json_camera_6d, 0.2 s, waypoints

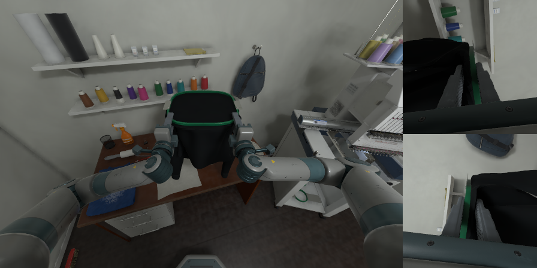R 147 -72 612, -1 -69 73, 0 73 69, 22. L -135 -70 611, -1 -69 73, 1 -73 -69, 25. Base. Head 0 43. Camera 868, 0 -73 -68
{"right": {"position": [0.147, -0.072, 0.612], "rotation": [1.000, -0.005, 0.013, -0.005, 0.726, 0.687], "gripper": 0.022}, "left": {"position": [-0.135, -0.070, 0.611], "rotation": [-1.000, 0.002, -0.010, 0.006, -0.728, -0.685], "gripper": 0.025}, "base": [0.000, 0.000, 0.000], "head": [-0.001, 0.750]}

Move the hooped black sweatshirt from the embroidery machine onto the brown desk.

{"right": {"position": [0.148, -0.073, 0.615], "rotation": [1.000, -0.005, 0.013, -0.005, 0.727, 0.687], "gripper": 0.000}, "left": {"position": [-0.135, -0.070, 0.613], "rotation": [-1.000, 0.002, -0.010, 0.006, -0.729, -0.685], "gripper": 0.000}, "base": [0.000, 0.000, 0.000], "head": [0.000, 0.750]}
